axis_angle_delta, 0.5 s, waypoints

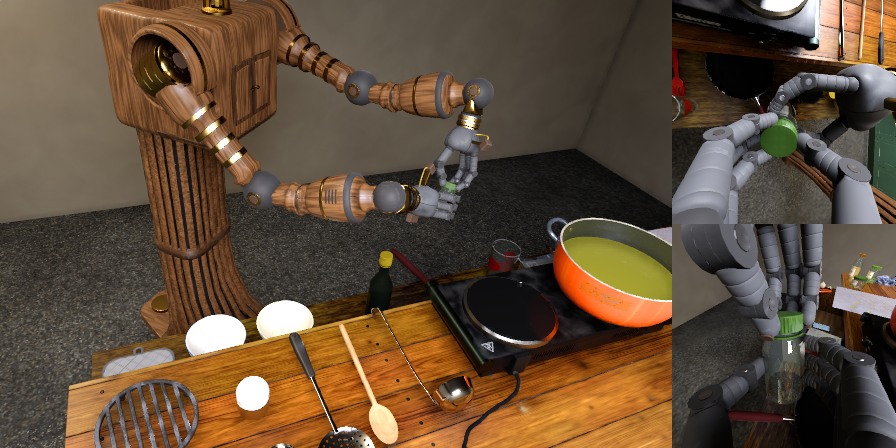R 737 -3 170, 42 82 -39, 91 -39 16, 38, tips 0 -28 142, 23 28 147, 0 27 147, -23 26 148. L 739 24 219, -2 -41 -91, -74 -61 29, 35, tips 0 21 144, 23 -16 145, 0 -31 147, -23 -18 146. Camera 858 -1100 844, -29 76 -59, 91 41 8

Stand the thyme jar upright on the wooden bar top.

right position: 0.2 0.2 -0.1; rotation: 0.08 -0.32 -0.94 1.7; gripper: 2.3; thumb: 0.0 2.7 -0.9; index: 0.0 -2.1 -0.7; middle: 0.0 -2.2 -0.8; ring: 0.0 -2.2 -0.8
left position: 0.1 0.2 -0.1; rotation: 0.02 0.39 0.92 19.7; gripper: 2.0; thumb: 0.0 -2.6 -1.2; index: 0.0 1.0 -0.4; middle: 0.0 2.3 -0.6; ring: 0.0 1.3 -0.5
